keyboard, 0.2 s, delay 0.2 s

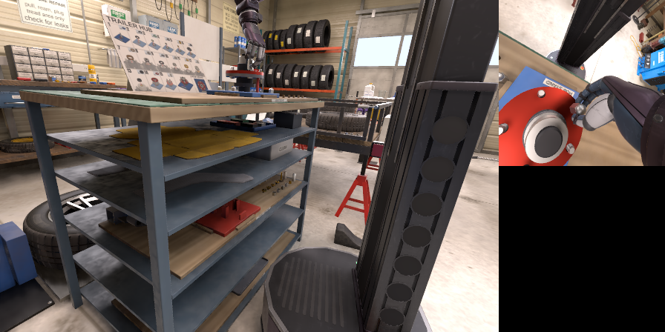R -1 -91 872, -26 93 27, 64 38 -67, 17, tips 12 25 103, 20 55 104, 5 54 105, -8 34 54, -18 33 49. Base. Camera 891, 2 30 95, 100 -5 0

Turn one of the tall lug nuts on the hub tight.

> w1 e23 x16 middle 0 -1 0 ring 0 0 -2 little 0 0 -1
